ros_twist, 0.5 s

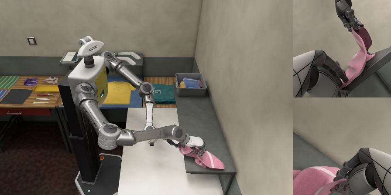R 808 -370 444, 22 4 -97, 96 16 22, 0, tips 18 46 133, 28 57 136, 6 59 136, -11 51 132. L 715 -237 325, 70 -5 -71, -71 5 -70, 15, tips 16 -36 134, 25 -67 135, 7 -68 136, -11 -61 132. Base. Camera 649 -1256 1485, -13 79 -61, 99 16 0

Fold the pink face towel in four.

right_twist: {linear: {x: 0.000, y: 0.000, z: 0.000}, angular: {x: 0.00, y: 0.00, z: 0.00}}
right_gripper: {position: 0.000}
right_thumb: {thumb_x: 0.000, thumb_y: 0.000, thumb_z: 0.000}
right_index: {index_x: 0.000, index_y: 0.000, index_z: 0.000}
right_middle: {middle_x: 0.000, middle_y: 0.000, middle_z: 0.000}
right_ring: {ring_x: 0.000, ring_y: 0.000, ring_z: 0.000}
left_twist: {linear: {x: 0.006, y: -0.001, z: 0.008}, angular: {x: 0.00, y: 0.00, z: 0.00}}
left_gripper: {position: 0.000}
left_thumb: {thumb_x: 0.002, thumb_y: -0.011, thumb_z: 0.000}
left_index: {index_x: -0.001, index_y: 0.015, index_z: 0.000}
left_middle: {middle_x: 0.000, middle_y: 0.017, middle_z: 0.000}
left_ring: {ring_x: 0.000, ring_y: 0.011, ring_z: -0.001}
cmd_vel: {linear: {x: 0.000, y: 0.000}, angular: {z: 0.000}}
